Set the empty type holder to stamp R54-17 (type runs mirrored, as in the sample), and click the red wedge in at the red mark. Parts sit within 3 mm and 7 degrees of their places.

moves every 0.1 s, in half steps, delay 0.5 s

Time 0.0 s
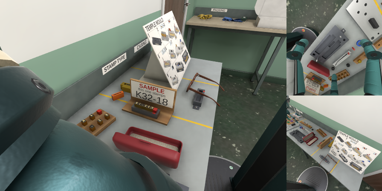C536 R494544252500600500402500521148t500416653i573542653m427542653e529478296

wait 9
R499502503
R488510512500494504500t500506500i495497500m505497500
R477520526502486508500t500512500i490494500m510494500
R462532542501478513500t500511500i490494500m510494500
R449538552501470517500t500509500i491495500m509495500
R445540558499466518500t500506500i491495500m509495500
R445534557499466518500t500505500i491495500m509495500
R446532556501466517500t500505500i491495500m509495500
R446530554502466519500t500507500i491495500m509495500
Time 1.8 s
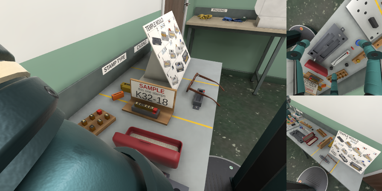C536 R491547256496600501401496514134t500425653i565538653m435538653e528478298

R450528554503466516500t500508500i491495500m509495500
R452524553503466516500t500508500i490494500m510494500
R455520554505466515500t500508500i490494499m510494499
R457520555505466515500t500508500i490494495m510494495
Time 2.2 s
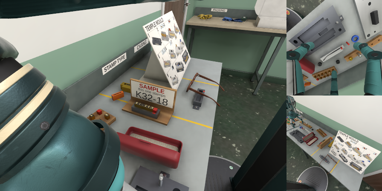C536 R481554266486599498401486494114t500432653i556532653m444532653e526483302

R459516554505464515500t500508500i490494489m511494489
R463514554507464515500t500509499i489494485m511494485
R469510556509466514500t500512494i490494489m510494489
R473508556510466513500t500512489i491495494m509495494
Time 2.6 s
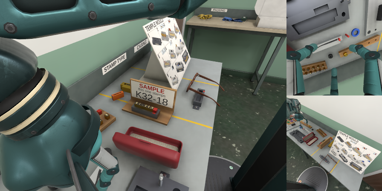C536 R469560278474596495409473467089t500442653i544525653m456525653e525489309

R479506560512466512500t500511486i491495498m509495498
R483504563512466512500t500511489i495497499m505497499
R493500565514466511500t500509494i495497500m505497500
R501498568516468510500t500507498i496498500m504498500
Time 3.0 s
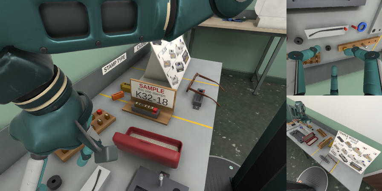C536 R462563288467594491422467447063t500452653i531518642m469518642e526496313

R511494572519468509500t500505500
R522492576519468509500t500505500
R538488582520470506500t500506500
R551484587522472505500t500503499i498499499m502499499
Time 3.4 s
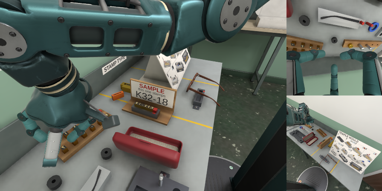C536 R457564302461591489442467425036t500469637i521512636m480512636e531509321

R561480584521476503500t500506497i492495495m508495495
R568480581521478502500t500501500i499499500m501499500
R574482574518482501500t500504498i495497497m505497497
R578482572517484499500t500499502i504502503m496503503
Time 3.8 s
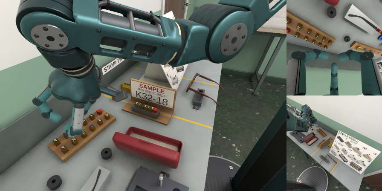C536 R460562318458590491463474411026t500476637i517510636m483510636e540521329

R580484569514488498500m496502502
R582484568514488496500
R585486564513490494500
R585488564513492494500
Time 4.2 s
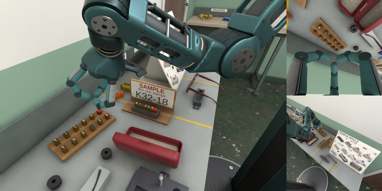C536 R473558335457590497480487403016t500481635i513508634m487507634e554532336

R587490563512492492500
R587490563511492490500
R587494563510492489500
R586498562509494487500
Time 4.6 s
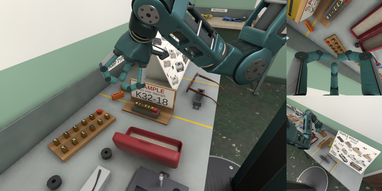C536 R488556348458591502488496401021t500481636i516509636m484509636e564537341

R588500561508494483500
R586504562508494483500
R585510564505496482500
R585518564503498479500
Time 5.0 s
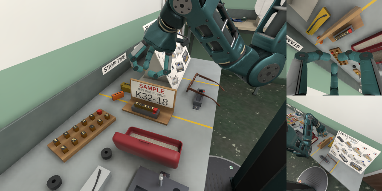C536 R508553362464593507495505400022t500480637i516509637m483510636e581542346

R580524564502498477500
R577532566501498478500
R574542565494500478500
R571548562491504480500
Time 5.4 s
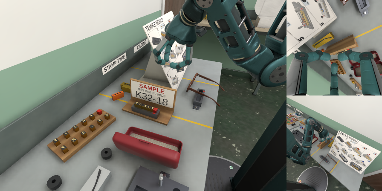C536 R524553374472595510500510401022t500480637i516509637m483510636e590543347

R561550555491506485500
R553548548492506488500
R540538534492504493500
R528528522494504496500
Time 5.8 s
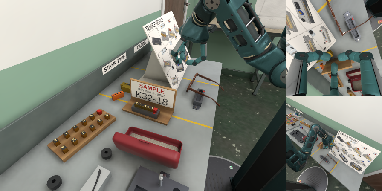C536 R543559389488599510504510401022t500480637i516509637m483510636e600543344

R515516513
R508510507
hold
hold
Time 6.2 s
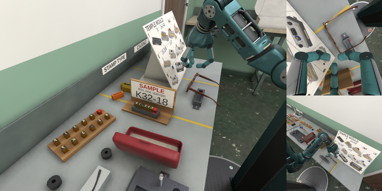C536 R556569399499600502501502400022t500480637i516509637m483510636e601543342

hold
R496510502t500495500i505503500m495503500
R493524503
R492542506m496502500
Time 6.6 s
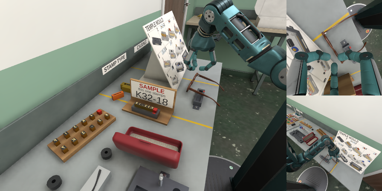C536 R559572402500600500500500400022t500480637i516509637m483510636e601543341

R494552505
R496548502
R498536501500500500500
R500528500
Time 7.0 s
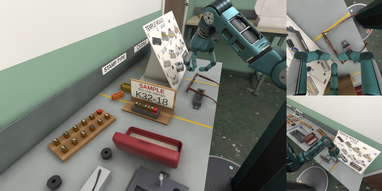C536 R559575402500600500500500400029t500477637i519511637m480511636e601543341

R500526500
R500522500
R500518500
R500512500
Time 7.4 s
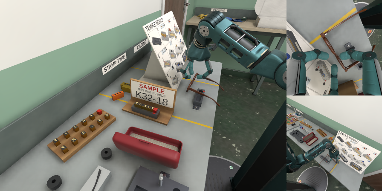C536 R557584403500600500500500400032t500475637i521512637m479512636e602542339

hold
hold
Rt500504500i497498500m502499500
Rt500506500i495497500m504498500
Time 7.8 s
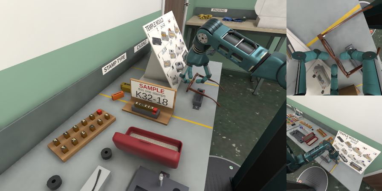C536 R558589403500600500500500400032t500475637i521512637m479512636e603542339

Rm504498500
Rt500504500i495497500m504498500
Rt500503500i495497500m504497500
Rt500503500i495497500m504498500
Rt500504500i495497500m504497500
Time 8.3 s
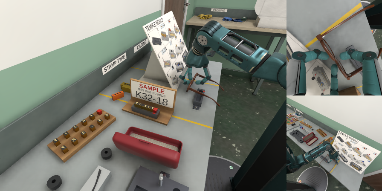C536 R558589403500600500500500400030t500477637i520512637m480512636e603542339

Rt500504500i495497500m504497500
Rt500504500i499500499m504497500
Rt500505500m505497500
Rt500506499m505497499
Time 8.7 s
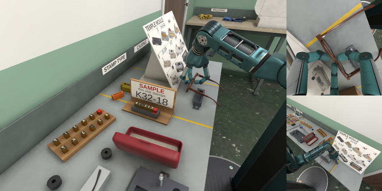C536 R558589403500600500500500400018t500483637i514508637m484509637e603542339

Rt500506499m505497499
Rt500506499m505497499
Rt500501499m501499499
Rt500502497i494497496m502499497
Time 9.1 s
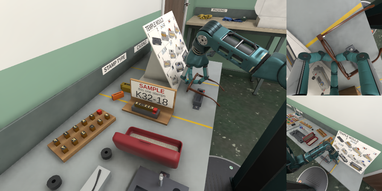C536 R557589403500600500500500400011t500486637i512507638m488507637e603542339

Rt500504496i492495495m505497495
Rt500505496i491495494m506496495
hold
hold
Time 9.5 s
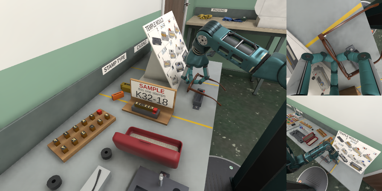C536 R557589403500600500500500400005t500491638i514508638m493504637e603542339

R503494507
R508490518
R514490535
R522496552
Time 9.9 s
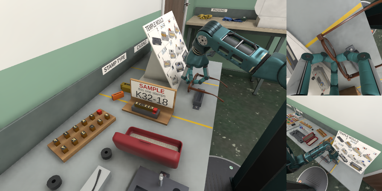C536 R558589403500600500500500400004t500491636i513507636m493504636e603542339

R530498565502500504500
R535500570504500509500t500503498i494497497m503498498
R534500568505500511500
R530502561508500512500i493496496m504498497
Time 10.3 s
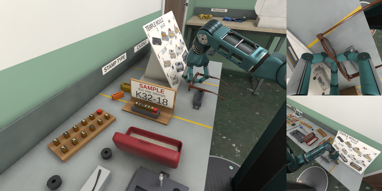C536 R559588405500600500500500400003t500492636i513507636m494503635e601543339

R520506544506500508500i494497496m503498497
R512510525
R505506511503500501500
hold
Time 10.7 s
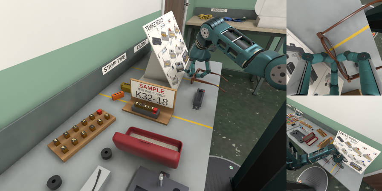C536 R565588418496600501500501400003t500492636i513507637m494504635e597543343

hold
Rm503498498
hold
Rt500499499i497498497m500500499
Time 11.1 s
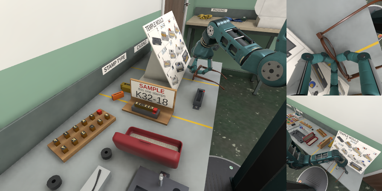C536 R568589427491599504500504400003t500492636i513507637m494504635e595543345

Rt500492500i502501499m493504500
Rt500488501i505503500m489506501
Rt500488502m489507502
Rt500493501
Rt500498500
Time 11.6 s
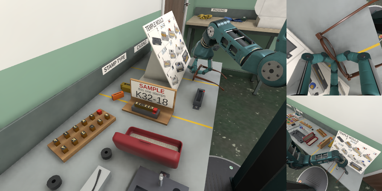C536 R569589427491599505500505400003t500492636i513507637m494504635e596543345

Rm499500500
R500498500
R500486500
R502470499
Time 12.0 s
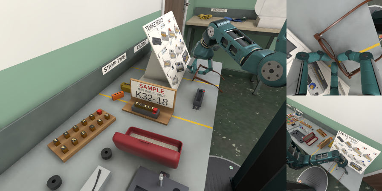C536 R569589427491599505500505400023t500480637i517510636m484510636e596543345

R503446497498500496500
R504426494494500492500
R507412486492500488500t500503499i497498498m503498498
R511408475494500487500t500502500i499499500m502499500
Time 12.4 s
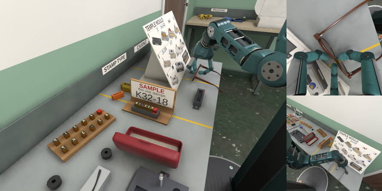C536 R569588427491599505500505400025t500479637i518510637m482511637e596543345

R518416463496500491500t500502499i498499499m503499499
R522430457496500495500t500500501i500500501m500500501
R520450462
R514468474
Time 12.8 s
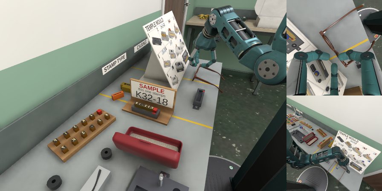C536 R569577426494600503500503400025t500479637i518510636m482511637e595543347

R507486486
hold
hold
hold
